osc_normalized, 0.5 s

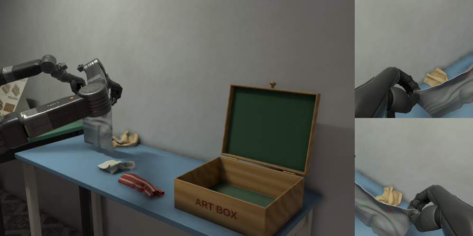R 662 -60 266, 12 21 -97, 99 8 14, 0, tips 17 45 122, 23 56 125, 6 52 123, -10 43 56, -22 42 51. L 662 153 265, 12 -20 -97, -99 7 -14, 0, tips 17 -45 122, 24 -57 126, 6 -50 122, -10 -43 56, -22 -42 51. Base. Camera -424 -1361 615, 75 62 -25, 64 -77 -1

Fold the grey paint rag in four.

[0.051, -0.016, -0.137, 0.000, -0.013, 0.000, 1.00, 0.000, 0.000, 0.000, 0.000, 0.000, 0.000, 0.000, 0.000, 0.000, 0.000, 0.000, 0.000, 0.000, 0.000, 0.000, 0.053, 0.004, -0.131, -0.017, -0.016, -0.002, 1.00, 0.000, 0.000, 0.000, 0.000, 0.000, 0.000, 0.000, 0.000, 0.000, 0.000, 0.000, 0.000, 0.000, 0.000, 0.000, 0.000, 0.000, 0.000]
